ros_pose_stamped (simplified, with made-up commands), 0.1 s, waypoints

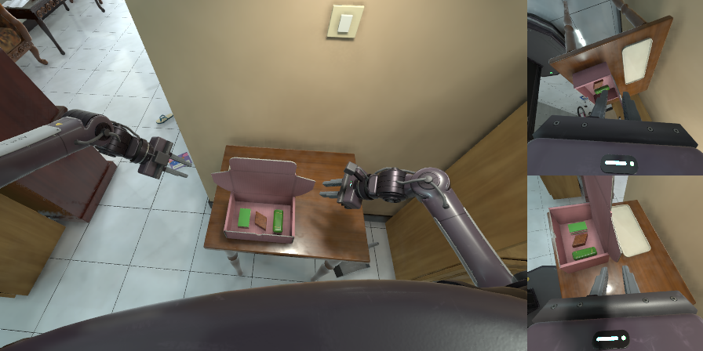R 466 -248 966, 43 52 -74, 87 -46 18, 26. L 567 182 1006, 3 -64 -77, 84 -41 37, 26. Base. Camera 126 -9 1621, 53 -7 -84, -12 -99 0
right_pose: {position: {x: 0.4660, y: -0.2478, z: 0.9656}, orientation: {x: -0.782, y: -0.507, z: -0.346, w: 0.108}}
right_gripper: {position: 0.0257}
left_pose: {position: {x: 0.5674, y: 0.1824, z: 1.0057}, orientation: {x: 0.825, y: 0.451, z: -0.151, w: 0.306}}
left_gripper: {position: 0.0263}
base: {forward: 0.0000, left: 0.0000, turn_left: 0.000}

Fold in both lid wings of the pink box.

right_pose: {position: {x: 0.4868, y: -0.2500, z: 0.9788}, orientation: {x: -0.741, y: -0.574, z: -0.280, w: 0.207}}
left_pose: {position: {x: 0.5723, y: 0.1399, z: 0.9953}, orientation: {x: 0.750, y: 0.583, z: -0.233, w: 0.207}}
base: {forward: 0.0003, left: 0.0007, turn_left: 0.000}
